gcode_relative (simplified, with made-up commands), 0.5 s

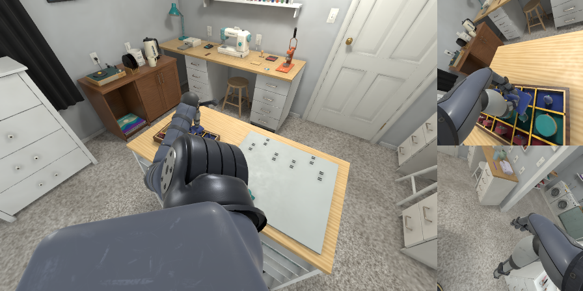R 496 -113 1293, 0 0 -100, 100 0 0, 96, tips 15 -12 123, 21 106 124, 4 106 125, -13 107 122, -28 104 102. L 86 783 979, 1 0 -100, -2 -100 0, 8, tips 15 -35 124, 25 -58 126, 7 -58 125, -10 -43 56, -22 -42 51. Base. Head 79 46. Camera 65 79 1541, 13 68 -72, 98 -19 0

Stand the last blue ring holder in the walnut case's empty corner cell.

T2 G91 G1 X-91.7 Y95.0 Z-2.7 A-0.1 B0.0 C14.5 S0.0
